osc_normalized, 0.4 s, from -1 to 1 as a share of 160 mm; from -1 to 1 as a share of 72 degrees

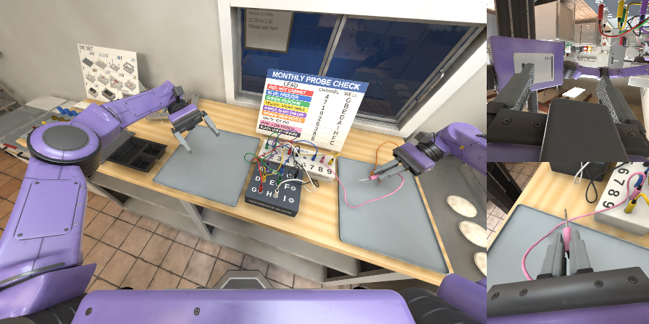R 445 -468 122, -18 75 -64, 97 23 0, 12. L 511 130 221, -72 -61 -33, 60 -79 14, 94. Base. Head 0 52. Camera 126 0 594, 62 0 -78, 0 -100 0

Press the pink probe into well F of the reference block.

[-0.007, 0.596, 0.238, -0.040, -0.142, 0.216, 1.00, 0.000, 0.000, 0.000, 0.000, 0.000, 0.000, -1.00, 0.000, 0.000, 0.000, 0.000, 0.000]
